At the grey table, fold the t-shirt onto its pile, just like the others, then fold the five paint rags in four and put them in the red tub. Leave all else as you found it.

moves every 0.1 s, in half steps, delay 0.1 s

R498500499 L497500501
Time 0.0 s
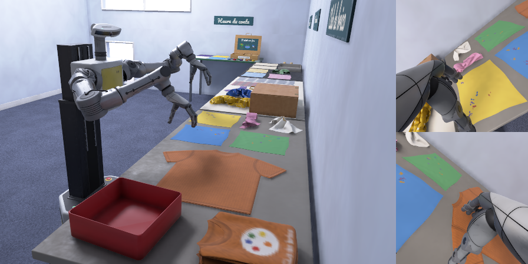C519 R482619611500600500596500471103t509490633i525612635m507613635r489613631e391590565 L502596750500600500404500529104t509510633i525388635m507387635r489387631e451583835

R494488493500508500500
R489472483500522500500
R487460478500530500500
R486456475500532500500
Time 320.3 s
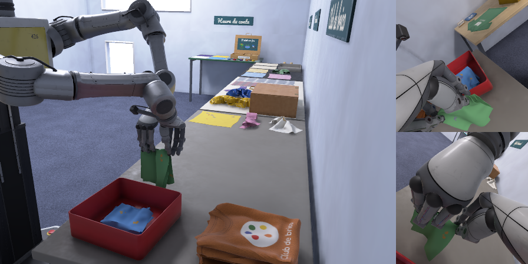C519 R477609493500600501533499594000t518546634i528557636m506548634r489551632e389543440 L456608498499600499533501594000t517459634i527445636m506443637r489449632e442503583

R490508481t503529485 L490510481t504467485
R493506491t503529485 Lt504468485
Rt503529485 L497502501t504469485
Rt503529485 Lt504469485
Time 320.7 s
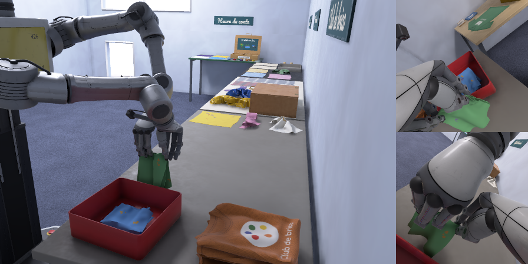C519 R476610489500600501533499594000t518546634i528557636m506548634r489551632e388544438 L455610495500600499533501594000t517457634i527445636m506444636r488449632e442505581

Rt503529485 Lt504469485
Rt503529485 L497500501t504469485
R497500501t503529485 Lt504469485
Rt503529485 Lt504469485
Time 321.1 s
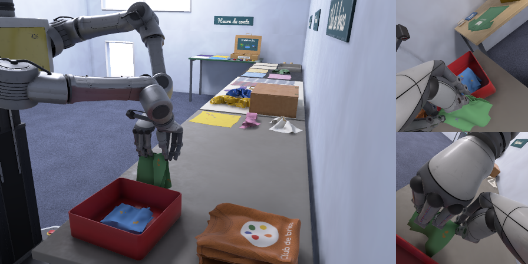C519 R476610490500600501533499594000t518546634i528557636m506548634r489551632e388544438 L455610495500600499533501594000t517457634i527445636m506444636r488449632e442505581

Rt503529485 Lt504469485
R499500504t503529485 L499502504t504469485
Rt503529485 Lt504469485
R497500503t503529485 L499500504t504469485
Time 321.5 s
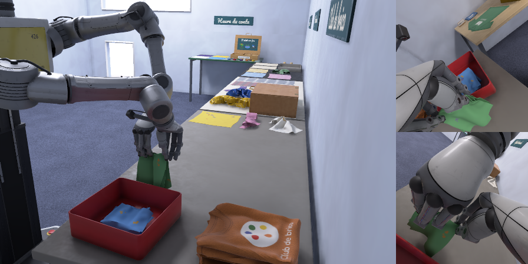C519 R476610490500600501533499594000t518546634i528557636m506548634r489551632e388544438 L455610495500600499533501594000t517457634i527445636m506444636r488449632e442505581

Rt503529485 Lt504469485
Rt503529485 Lt504469485
R497500501t503529485 Lt504469485
Rt503529485 Lt504469485
Rt503529485 Lt504469485
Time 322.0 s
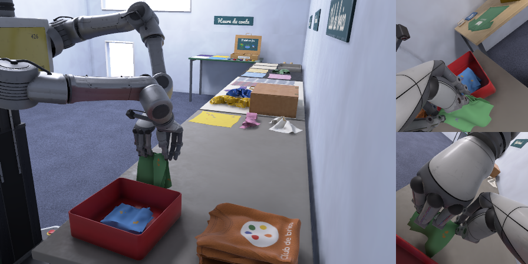C519 R476610490500600501533499594000t518546634i528557636m506548634r489551632e388544438 L455610495500600499533501594000t517457634i527445636m506444636r488449632e442505581

Rt503529485 Lt504469485
R495502496t503529485 L495502496t504469485
R492506486t503529485e502498501 L490506486t504469485
R490508477t503529485e498496495 L490510477t504469485
R488508474t503529485 L488510474t504469485
R487510473t503529485 L487510473t504469485
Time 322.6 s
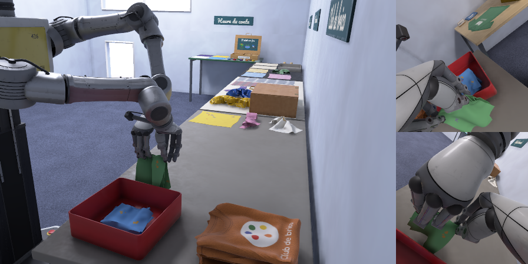C519 R475611486500600501533499594000t518546634i528557636m506548634r489551632e386544436 L454611491500600499533501594000t517457634i527445636m506444636r488449632e441506577

R487512473t503529485 L489510472t504469485
R487512472t503529486 L487512473t504469485
R487512472t503529486 L487512473t504469485
R487512472t503529485 L487512472t504469485
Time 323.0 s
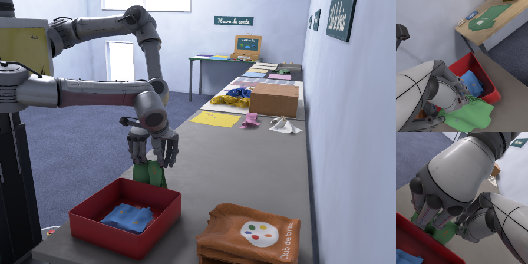C519 R472613481500600501533499594000t518546634i528557636m506548634r489551632e384545434 L452613486499600499533501594000t517457634i527445636m506444636r488449632e440509573

R487512472t503529485i492479491 L487512472t504469485
R488512474t503529485 L488514474t504469485
R490516477t503529485 L489518479t504469485
R491520479t503529485 L490520481t504469485
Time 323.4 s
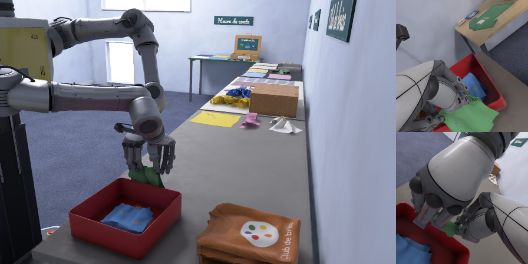C519 R470616474501600501533499594000t518546634i527557637m506548634r489551632e381546431 L450616479500600499533501594000t517457634i527445636m506444636r489449632e438512567

R490520481t503529485 L492520482t504469485
R490520481t503529485 L490520481t504469485
R490520481t503529485 L490520481t504469485
R490520481t503529485 L490520481t504469485e494534483
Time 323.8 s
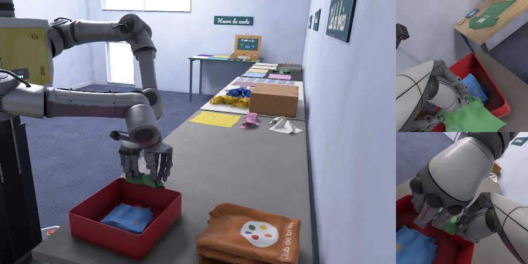C519 R469620469500600501533499594000t518546634i527557637m506548634r489551632e379549430 L448620475499600499533501594000t517457634i527445636m506444636r488449632e436516563

R490520481t503529485 L492520482t504469485e494534487
R491522484t503529485e502506505 L490520481t504469485
R491522484t503529485 L491522484t504469485
R491522484t503529485 L493524485t504469485e490538486
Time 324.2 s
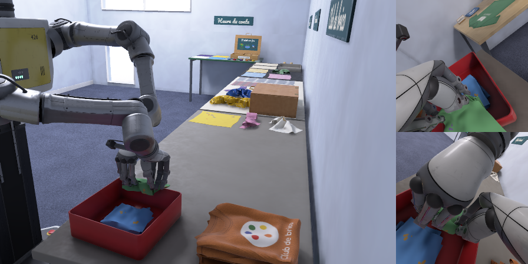C519 R467625464500600501533499594000t518546634i527557637m506548634r489551632e378551429 L446625469500600499533501594000t517457634i527445636m506444636r488449632e434523558

R490524486t503529485 L492524486t504469485e493542489
R492524486t503529485 L492524486t504469485
R490526486t503529485 L490526486t504469485
R492520482t503529485 L492520482t504469485e488540487
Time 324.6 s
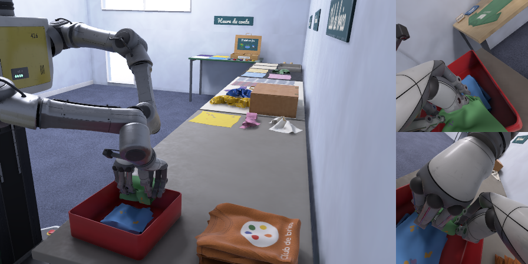C519 R465630460500600501533499594000t518546634i527557637m506548634r489551632e377554430 L445630466500600499533501594000t517457634i527445636m506444636r488449632e432531556

R489520479t503529485 L488520481t504469485e487546489
R490518477t503529485 L489520479t504469485e483546483
R490518475t503529485 L488518476t504469485e479542477
R488518474t503529485 L488518474t504469485e473540475
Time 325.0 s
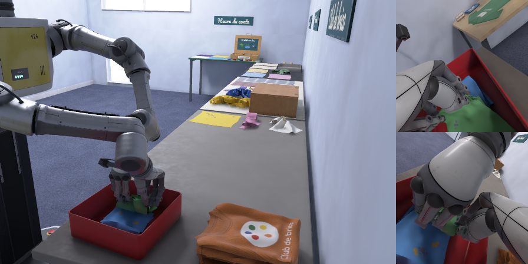C519 R464634456500600501533499594000t518546634i527557637m506548634r489551632e376556429 L443634461500600499533501594000t517457634i527445636m506444636r488449632e430537554

R486518475t503529485 L488518474t504469485e470538472
R488516476t503529485 L488516476t504469485e470536472
R488514474t503529485 L490514477t504469485e469534473
R488512474t503529485 L490512477t504469485
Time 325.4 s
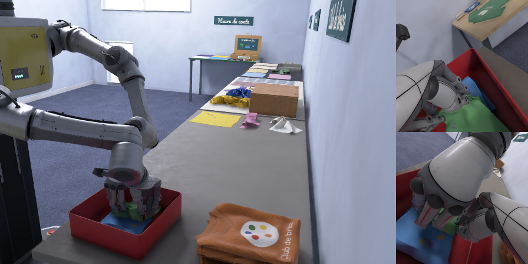C519 R462638449500600502533498594000t518546634i527557637m506548634r489551632e375558429 L441638454499600499533501594000t517457634i527445636m506444636r488449632e424546547

R488510476t503529485 L488510476t504469485
R490508477t503529485 L488510476t504469485
R490510477t503529485 L489512479t504469485
R490508481t503529485 L489506483t504469485
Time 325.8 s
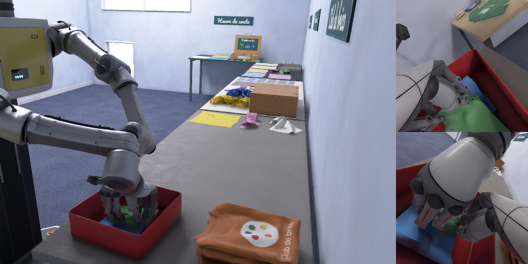C519 R460640444500600501533498594000t518546634i527557637m506548634r489551632e374559429 L439640449499600499533501594000t517457634i527445636m506444636r489449632e418552543

R492504493t503529485i493478490 L489502494t504469485
Rt503529485 Lt504469485
R499500504t503529485 L497498507t504469485
Rt503529485 Lt504469485
